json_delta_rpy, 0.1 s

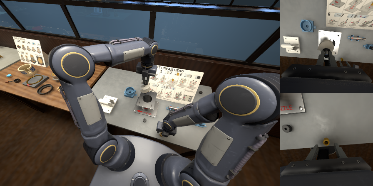R 256 -81 67, 0 0 -100, 0 -100 0, 55. L 466 107 309, 0 0 -100, 0 -100 0, 13. Base. Camera 44 21 743, 58 17 -79, 28 -96 0

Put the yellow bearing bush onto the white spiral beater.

{"left": {"position": {"x": -3.3, "y": -5.7, "z": -8.5}, "grip": 0.06}}
